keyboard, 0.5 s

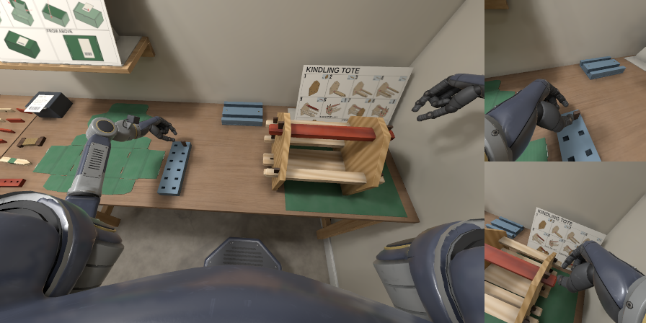R 466 335 341, -34 94 2, 7 0 100, 7, tips 15 31 125, 15 62 125, 6 44 74, -10 40 66, -21 39 59. L -284 576 452, 60 80 -3, -5 0 -100, 8, tips 15 -30 124, 15 -64 125, 7 -43 74, -10 -40 66, -21 -39 59. Base. Head 4 60. Camera 1534, 0 87 50, 100 0 0

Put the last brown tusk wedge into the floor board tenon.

R> x1 L> d11 f14
